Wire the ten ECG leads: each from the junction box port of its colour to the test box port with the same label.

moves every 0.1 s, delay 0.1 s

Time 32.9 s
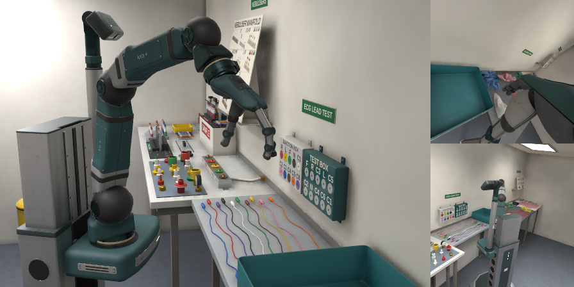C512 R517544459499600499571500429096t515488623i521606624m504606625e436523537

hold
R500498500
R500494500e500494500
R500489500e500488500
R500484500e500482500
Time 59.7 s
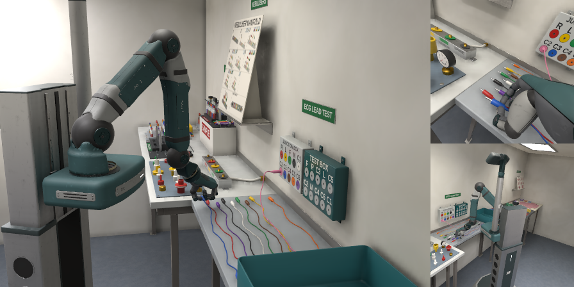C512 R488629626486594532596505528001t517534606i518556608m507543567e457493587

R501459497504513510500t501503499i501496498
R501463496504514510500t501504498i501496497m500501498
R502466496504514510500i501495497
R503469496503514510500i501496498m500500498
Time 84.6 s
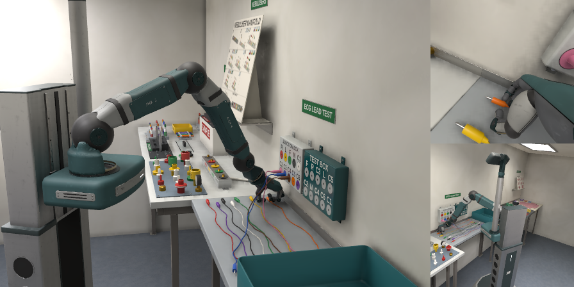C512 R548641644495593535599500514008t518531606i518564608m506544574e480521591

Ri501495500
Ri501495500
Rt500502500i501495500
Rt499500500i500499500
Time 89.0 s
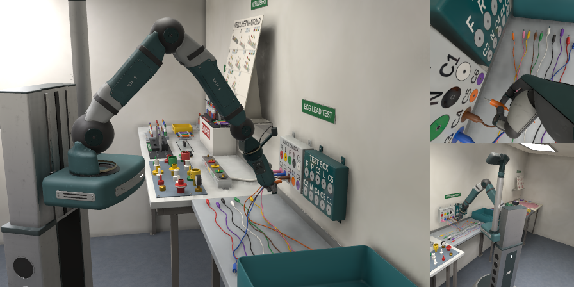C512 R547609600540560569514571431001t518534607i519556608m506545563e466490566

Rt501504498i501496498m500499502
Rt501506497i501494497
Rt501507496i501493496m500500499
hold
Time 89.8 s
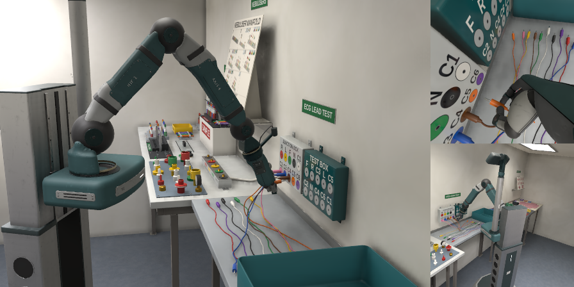C512 R548609600538561569513570430000t518535606i519555608m506545563e467491566

R505502502497498505500
R507500502498499503500
R509500502
R509501502
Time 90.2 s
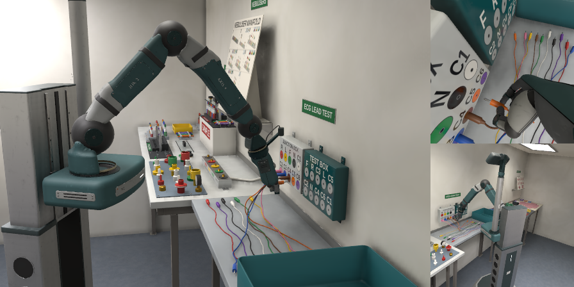C512 R550609601532566568511569428000t517535607i519555608m506545563e469493567

R507500501500500500500
R506499501
R505499501
R505499500498498503500
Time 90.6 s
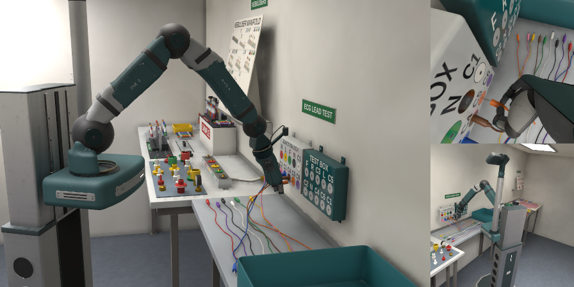C512 R553609602532566568511569428000t517535607i519555608m506545563e470494567

R505497499497497506500
R503498499498498505500
R501499500499499502500t501508496i501492496m500501499
Rt501507496i501493496
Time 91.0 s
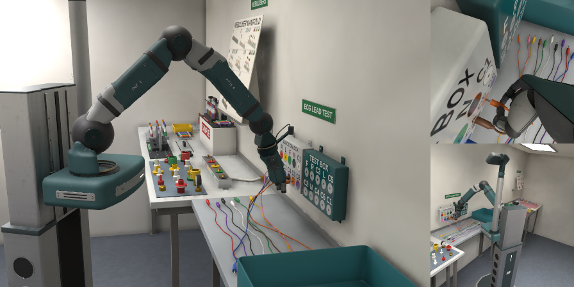C512 R554609602527570567509567426000t517535607i519556608m506545563e472495568

hold
hold
R502499500499499502500
R504498500498498505500t502509496i502492496
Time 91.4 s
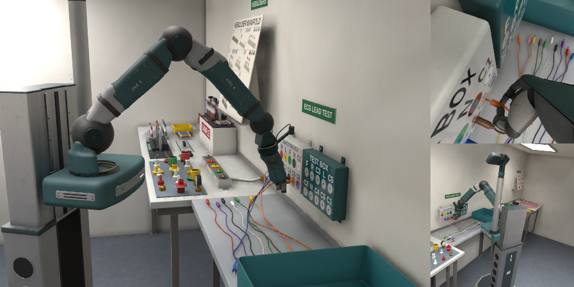C512 R554609602526570567509567426001t517535606i519555608m506546563e472496568

R506498501498498504500t502510495i502491495
R508499502t502512494i502489494
R508499502t502514492i502487492
R508499502t502515491i502485491
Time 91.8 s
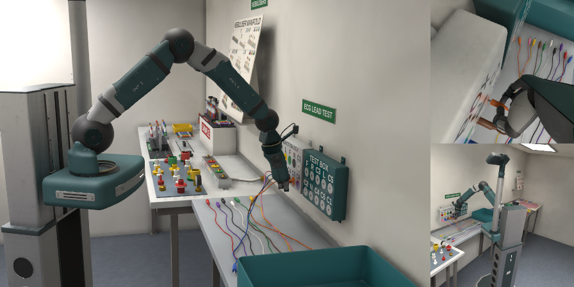C512 R556609602521573565508566425000t517535606i520556608m506546563e474497568

R508500502t503517490i502484489
R508500502t504518489i503482488
R508500502
R507500502i503482488
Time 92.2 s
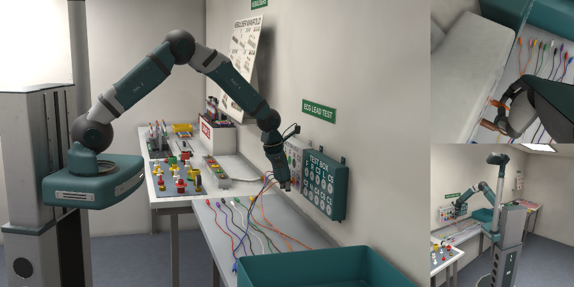C512 R558608602521572566508566425000t516536606i519556608m506546563e475498568

R506500502
R507500502
R507500502
hold
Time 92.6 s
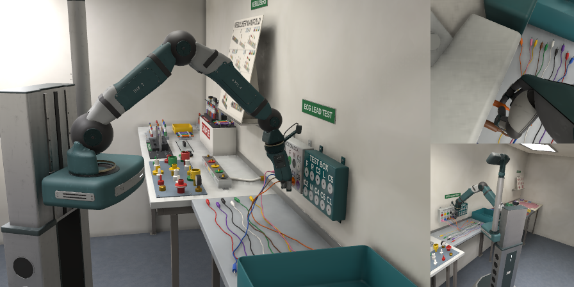C512 R558608603521573565508566425000t515536606i519556608m506546563e475499568

hold
R504500501t503509496i502490495
R501499500t501500500i500499500
R497493496t500498500i500502500
R491487493500498499500t499496501i499504500
R481481493499494498500t500492500i499509498m500499503
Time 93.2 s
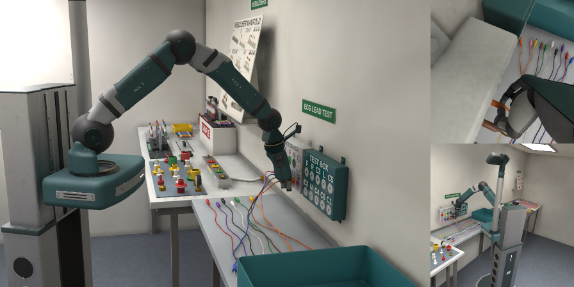C512 R558607602522572566508566425002t515535606i519557609m506546563e474497568

R475477496498489496500t501495501i498509499m500498507
R475479501498485495500t502497500i499505500m500498507
R477484506497484495500m500499507
R479488510497483495500m500500505
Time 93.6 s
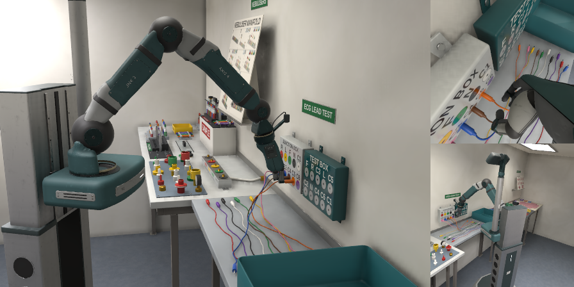C512 R547598600515573567525563426011t516528607i517566608m506543569e462487564

R480490512497483494500t501500500
R480491512497483494500
R480492512497483494500m500500501
R480494513497483494500
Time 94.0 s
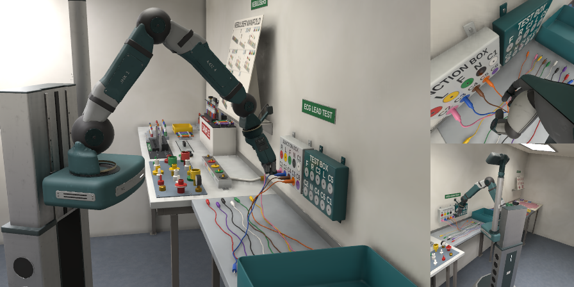C512 R538594605505575566548556433011t517528606i517566608m506543573e455482564

R479495513497484494500
R479496513497484494500
R479497513497483494500
R479499512496484494500
